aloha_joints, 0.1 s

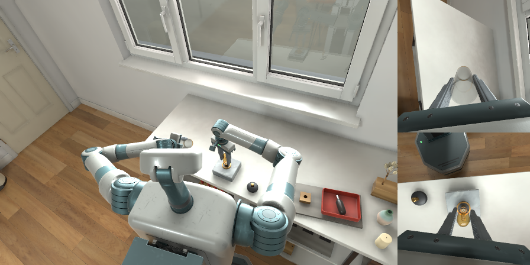R joints 64 8 -76 91 64 -99 105, 564 50 102, 0 0 -100, 46 89 0, 40. L joints 52 61 -75 128 24 -71 156, 604 313 134, 67 1 -74, 74 -14 66, 58. Torso joints 748. Camera -223 -262 1260, 60 33 -73, 31 -93 -17
[0.912, 1.069, -1.315, 2.231, 0.420, -1.239, 2.715, 0.45, 1.115, 0.146, -1.329, 1.591, 1.111, -1.734, 1.825, 0.31, 0.748]

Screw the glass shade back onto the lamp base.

[0.912, 1.070, -1.314, 2.232, 0.419, -1.240, 2.716, 0.39, 1.175, 0.156, -1.409, 1.584, 1.179, -1.670, 1.223, 0.31, 0.748]
